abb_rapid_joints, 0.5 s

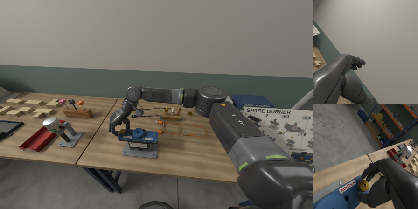R joints 88 17 -92 80 113 -59 -45, 454 63 976, 0 0 -100, -18 98 0, 33, tips 15 23 125, 24 71 126, 7 71 125, -10 40 65, -22 40 59. L joints 24 119 35 141 -113 51 -20, 333 185 1447, 71 -70 -8, -70 -68 -19, 96, tips 15 12 123, 21 -106 124, 4 -106 125, -13 -107 122, -28 -104 102. Torso joints 325. Base. Head -15 38. Camera 84 -21 1428, 75 -21 -63, -26 -97 1
T_ROB_R: MoveAbsJ [88.4,16.7,-91.9,79.9,113.2,-58.8,-45.0], vmax, fine, tool0;
T_ROB_R: g_MoveTo 32.9;
T_ROB_R: Set_thumb [15.1,23.0,124.7];
T_ROB_R: Set_index [24.0,70.9,125.9];
T_ROB_R: Set_middle [6.5,70.8,125.4];
T_ROB_R: Set_ring [-9.8,40.1,64.8];
T_ROB_R: Set_little [-21.7,39.6,59.1];
T_ROB_L: MoveAbsJ [24.3,119.3,34.5,140.9,-113.3,50.6,-20.0], vmax, fine, tool0;
T_ROB_L: g_MoveTo 96.0;
T_ROB_L: Set_thumb [15.0,12.0,123.1];
T_ROB_L: Set_index [21.1,-105.6,124.2];
T_ROB_L: Set_middle [4.0,-106.2,125.3];
T_ROB_L: Set_ring [-12.6,-106.9,121.5];
T_ROB_L: Set_little [-28.2,-104.4,102.2];
Set_torso [325.0];
Set_base [0.0,0.0,0.0];
Set_head [-15.0,37.9];

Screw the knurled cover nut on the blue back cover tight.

T_ROB_R: MoveAbsJ [86.6,-4.2,-88.1,44.2,120.8,-98.9,-104.6], vmax, fine, tool0;
T_ROB_R: g_MoveTo 21.7;
T_ROB_R: Set_thumb [15.1,29.5,124.7];
T_ROB_R: Set_index [24.0,63.9,125.9];
T_ROB_R: Set_middle [6.5,65.8,125.4];
T_ROB_R: Set_ring [-9.8,40.2,65.6];
T_ROB_R: Set_little [-21.5,39.6,59.2];
T_ROB_L: MoveAbsJ [24.1,119.3,34.5,141.2,-113.7,50.7,-19.5], vmax, fine, tool0;
Set_torso [327.0];
